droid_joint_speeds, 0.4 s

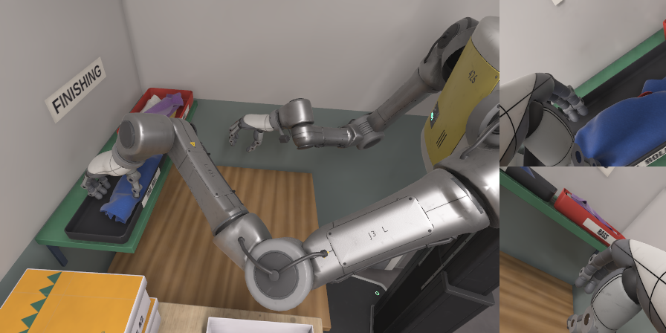R joints 19 14 -42 111 -19 -76 49, 622 -81 295, 34 -2 -94, 94 2 34, 39, tips 14 23 134, 25 78 135, 7 79 135, -11 79 131. L joints 45 35 -29 85 26 -77 47, 797 292 374, 6 -6 -100, -98 -21 -4, 63, tips 12 -10 134, 25 -90 136, 7 -90 136, -12 -91 131. Torso joints 939. Base. Camera 363 647 885, 22 -71 -66, -94 -33 4

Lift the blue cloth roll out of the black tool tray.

[0.00, 0.00, 0.00, 0.00, 0.00, 0.00, 0.00, 0.63, 0.000, 0.000, 0.000, 0.000, 0.000, 0.000, 0.000, 0.000, 0.000, 0.000, 0.000, 0.000, -0.03, -0.01, -0.04, -0.05, -0.01, 0.08, 0.02, 0.41, 0.001, -0.005, -0.002, 0.000, 0.001, 0.000, 0.000, 0.002, -0.002, 0.000, -0.002, -0.001, 0.000, 0.000, 0.000, 0.000]
